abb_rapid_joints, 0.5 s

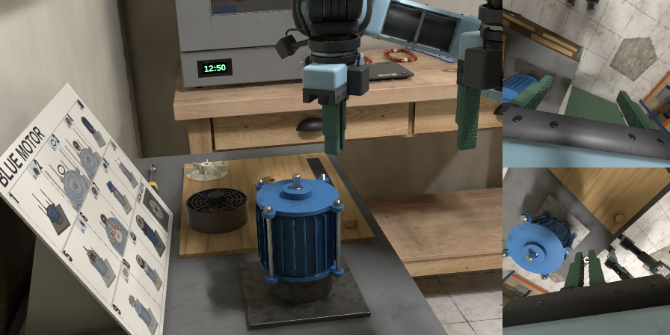R joints 137 28 -89 95 107 -99 -66, 502 -116 194, 0 0 -100, -72 -69 0, 9. L joints 143 36 -82 107 115 -105 76, 430 144 252, 0 0 -100, 0 100 0, 110. Torso joints 380. Base. Camera 837 624 479, -25 -90 -36, -95 29 -6
T_ROB_R: MoveAbsJ [137.3,28.5,-88.7,94.7,106.9,-98.7,-66.1], vmax, fine, tool0;
T_ROB_R: g_MoveTo 9.4;
T_ROB_L: MoveAbsJ [142.5,35.6,-81.7,106.6,115.3,-104.7,75.7], vmax, fine, tool0;
T_ROB_L: g_MoveTo 110.0;
Set_torso [379.7];
Set_base [0.0,0.0,0.0];

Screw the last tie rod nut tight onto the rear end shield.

T_ROB_R: MoveAbsJ [133.1,23.4,-83.5,87.0,102.5,-102.7,-128.8], vmax, fine, tool0;
T_ROB_R: g_MoveTo 6.5;
